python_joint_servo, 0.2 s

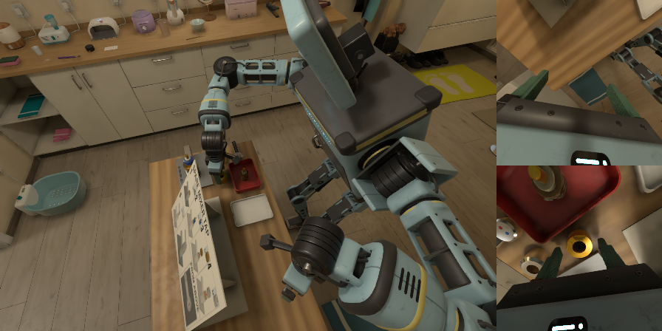R joints 118 28 -105 99 -92 76 -86, 496 -110 39, 0 -1 -100, 39 92 -1, 68. L joints 145 77 -98 123 106 -102 -4, 383 371 239, 0 0 -100, -78 -63 0, 110. Torso joints 397. Base. Camera 515 457 825, -15 -59 -80, -96 28 -3
right.servo_j([2.066, 0.482, -1.835, 1.728, -1.598, 1.323, -1.495])
right.gripper.move(0.068)
left.servo_j([2.535, 1.346, -1.714, 2.144, 1.846, -1.789, -0.070])
left.gripper.move(0.110)
torso.move(0.397)
base.move(0.000, 0.000, 0.000)

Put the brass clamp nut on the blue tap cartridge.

right.servo_j([2.041, 0.477, -1.847, 1.717, -1.623, 1.302, -1.494])
